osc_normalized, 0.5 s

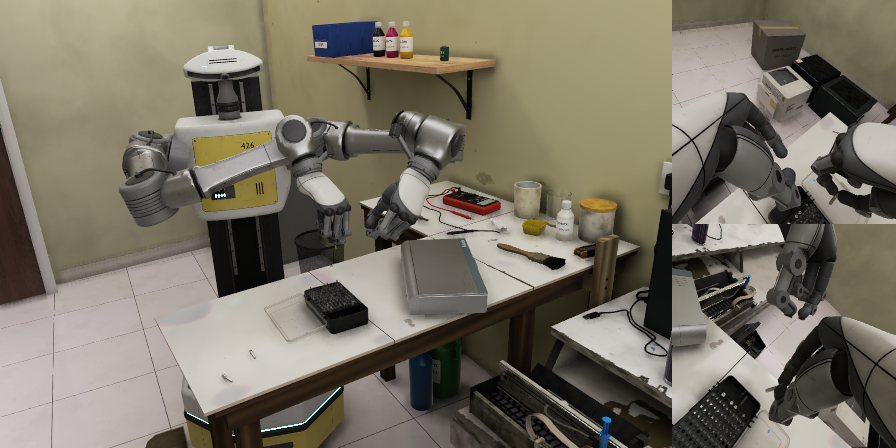R 624 185 194, -4 -5 -100, 89 46 -6, 0, tips 18 43 123, 19 59 124, 7 48 70, -11 45 62. L 674 251 232, -31 -64 -70, -95 20 23, 5, tips 17 -35 123, 18 -66 124, 7 -47 80, -11 -44 71. Base. Camera 1689 16 649, -92 15 -36, 19 98 -6

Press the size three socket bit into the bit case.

[0.020, -0.019, -0.342, -0.225, 0.101, -0.102, 1.00, 0.000, 0.000, 0.000, 0.000, 0.000, 0.000, 0.000, 0.000, 0.000, 0.000, 0.000, 0.000, 0.299, 0.015, 0.240, 0.444, -0.342, -0.543, 0.90, 0.000, 0.000, 0.000, 0.000, 0.000, 0.000, 0.000, 0.000, 0.000, 0.000, 0.000, 0.000, 0.000, 0.000, 0.000]
